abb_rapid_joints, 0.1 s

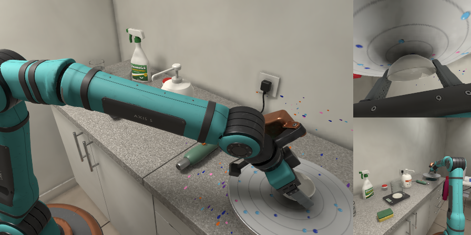R joints 57 12 90 17 38 -24, 566 -698 107, 51 -45 -74, 67 74 0, 83. Camera 81 -810 575, 57 62 -54, 72 -69 -2
MoveAbsJ [56.8,11.8,90.0,16.9,37.6,-24.4], vmax, fine, tool0;
g_MoveTo 83.2;

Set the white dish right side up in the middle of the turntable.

MoveAbsJ [56.7,11.9,90.8,17.1,36.8,-24.7], vmax, fine, tool0;
g_MoveTo 73.3;
